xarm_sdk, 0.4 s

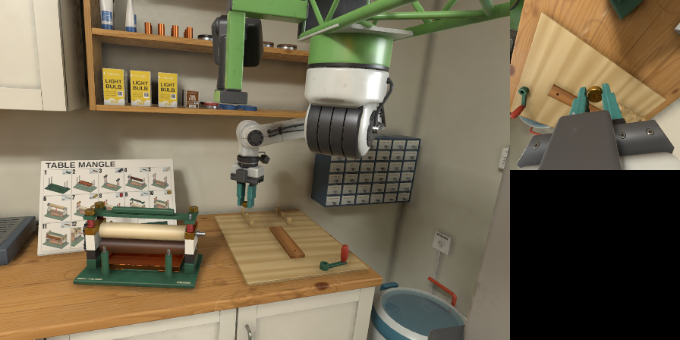R 737 75 1081, 1 0 -100, 67 74 0, 25. Base. Camera -210 300 1423, 94 -25 -23, -24 -97 6
arm.set_servo_cartesian([737.5, 75.3, 1080.7, 179.9, 0.6, 137.9])
arm.set_gripper_position(229)
base.move(0.0, 0.0, 0.0)

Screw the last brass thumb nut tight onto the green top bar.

arm.set_servo_cartesian([681.6, 159.3, 1111.4, 180.0, 0.5, 153.5])
arm.set_gripper_position(140)
